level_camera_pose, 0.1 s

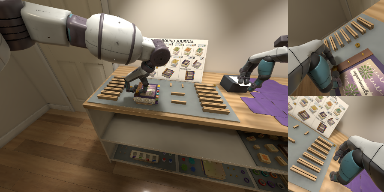R 448 240 400, 0 100 0, 19 0 98, 40, tips 22 28 153, 30 88 154, 6 88 154. L -41 353 488, 6 100 0, 98 -6 -17, 11, tips 24 -36 133, 26 -80 135, 9 -55 92. Base. Camera 412, 0 61 79, 100 0 0
R612560350500600500519500598040t500500500i500500500m500500500 L490588372506600500598494483011t500500500i500500500m500500500 B500500500

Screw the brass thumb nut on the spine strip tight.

L490588372505600499599495486011m500500499
